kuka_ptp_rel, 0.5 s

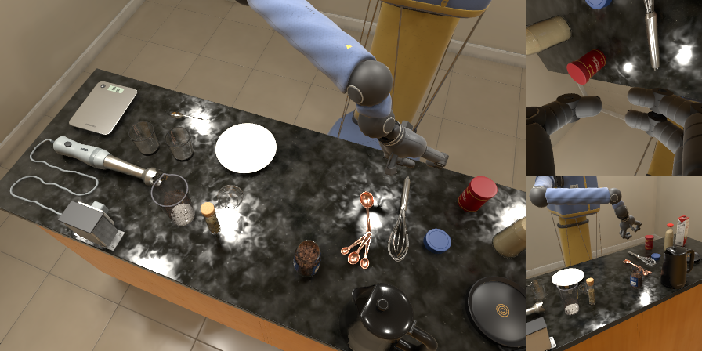R joints 87 25 -90 87 -65 29 -101, 766 105 181, -31 56 -77, -28 -82 -49, 28, tips 0 -26 159, 15 24 160, -15 24 160. Torso joints 872. Camera 1410 -52 1032, -46 -22 -86, -37 93 -4

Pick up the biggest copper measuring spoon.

PTP_REL {A1 6.35, A2 -3.80, A3 -7.55, A4 -2.05, A5 -1.73, A6 -0.17, A7 -7.12}
GRIP(27.4)
SET_torso({t1 1.4})
